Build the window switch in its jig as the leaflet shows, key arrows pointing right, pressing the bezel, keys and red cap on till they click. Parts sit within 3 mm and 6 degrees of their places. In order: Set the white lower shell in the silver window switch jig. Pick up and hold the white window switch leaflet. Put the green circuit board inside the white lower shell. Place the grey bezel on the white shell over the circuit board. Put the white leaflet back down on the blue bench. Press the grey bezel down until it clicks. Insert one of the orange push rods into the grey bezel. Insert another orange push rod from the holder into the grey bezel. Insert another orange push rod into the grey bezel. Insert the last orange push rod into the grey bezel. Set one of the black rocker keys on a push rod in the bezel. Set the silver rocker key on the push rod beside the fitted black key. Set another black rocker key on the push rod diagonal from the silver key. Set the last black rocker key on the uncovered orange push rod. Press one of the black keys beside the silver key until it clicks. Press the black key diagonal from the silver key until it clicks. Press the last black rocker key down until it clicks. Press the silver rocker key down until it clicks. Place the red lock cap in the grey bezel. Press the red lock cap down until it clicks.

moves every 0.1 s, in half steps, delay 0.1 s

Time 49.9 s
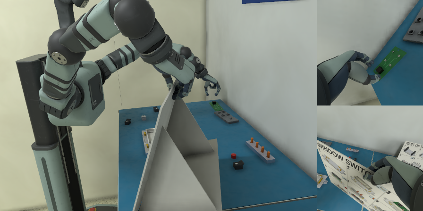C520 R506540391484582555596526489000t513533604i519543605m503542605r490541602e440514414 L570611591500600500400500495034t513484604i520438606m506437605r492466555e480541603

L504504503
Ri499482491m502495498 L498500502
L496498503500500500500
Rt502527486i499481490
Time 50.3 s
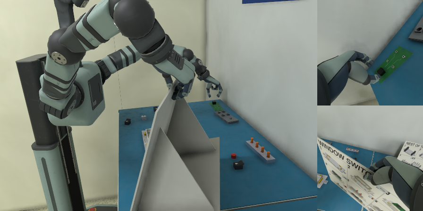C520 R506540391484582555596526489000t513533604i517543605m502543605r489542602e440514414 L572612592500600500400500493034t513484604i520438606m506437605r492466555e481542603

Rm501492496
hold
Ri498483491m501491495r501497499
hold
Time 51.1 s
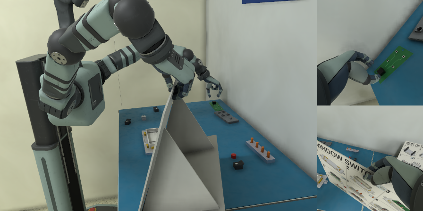C520 R506540391484582555596526489000t513533604i518543605m506542605r490542602e440514414 L572614592500600500400500493034t513484604i520438606m506437605r492466555e482544602

Ri499483491m498487492 L500534502
Ri499482490m499489493 L496530503
Rm501494496 L496520501
Rm501495497r500499500 L496510501
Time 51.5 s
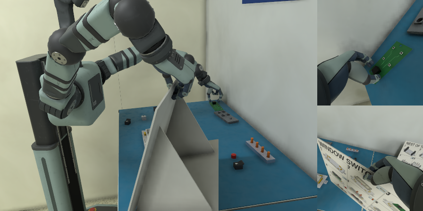C520 R506540391484582555596526489000t513533604i517543605m503541605r490541602e440514414 L572620592500600500400500493034t513484604i520438606m506437605r492466555e483546602

Rt503528485i498483491
Ri498484491m500492496r500498499
Lt500499500i500503500m500502500
Ri498485492m501493496r501496498 Lt500496500i500506500m500505500
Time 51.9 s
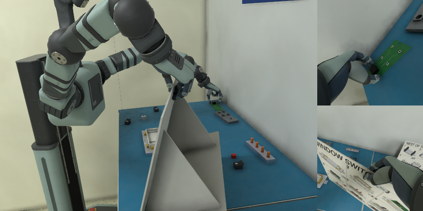C520 R506540391484582555596526489000t513533604i518542605m503543605r489542603e440514414 L572621592500600500400500493034t513484604i520438606m506437605r492466555e483547602

Rm502495497
Lt500496500i500506500m500505500
Ri498483491m501493497r500498499 Lt500496500i500506500m500505500
Li500506500m500505500
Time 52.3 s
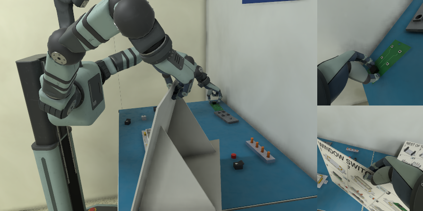C520 R506540391484582555596526489000t513533604i517543605m503543605r490541602e440514414 L572621592500600500400500493025t513481604i520444606m506442605r492466555e483547602

Lt500496500i500506499m500505500
Lt500496500i500507499m500505500
Rt502527486i497484492m501492495r501496498 Lt500501500i500501500m500505500
Lm500505500
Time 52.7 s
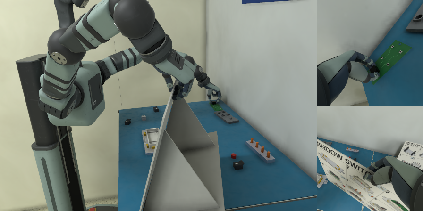C520 R506540391484582555596526489000t513533604i519543605m503543606r489542603e440514414 L572621592500600500400500493016t513478605i520450606m506448605r492466555e483547602

Lt500496499i500503499m500501499
Lt500489498i499505499m499502499r500500499
Lt501484496i499507498m499503498r500500497
Rm500491495r500497499 Lt501484495i498508497m499506497
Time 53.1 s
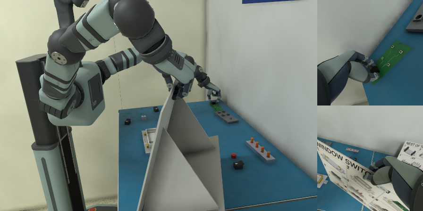C520 R506540391484582555596526489000t513533604i519543605m504543605r490542602e440514414 L572621592500600500400500493015t513478604i520451606m506450605r492466555e483547602

Li499509497m500507497
Lt502485496r500500498
Rm501494497r501496499 Lr500500498
Li498509497r500500498
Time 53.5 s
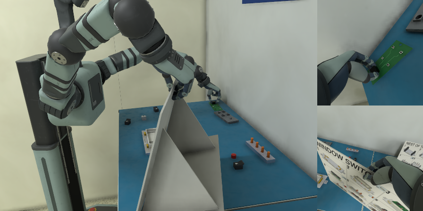C520 R506540391484582555596526489000t513533604i519543605m502542605r489542602e440514414 L572621592500600500400500493013t513477604i521451606m506450605r492466552e483547602

hold
L498496500r500500498
L498480502e502500498
L496460501e498490500
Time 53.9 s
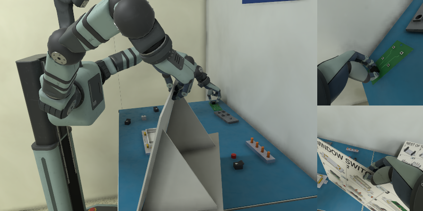C520 R506540391484582555596526489000t513533604i519543605m503543605r490542603e440515414 L572621592500600500400500493013t513477604i520451606m506450605r492466550e483547602

L489434493r500499498
L479418483
L460434461500498500500
Rm501493496r501495498 L439460438
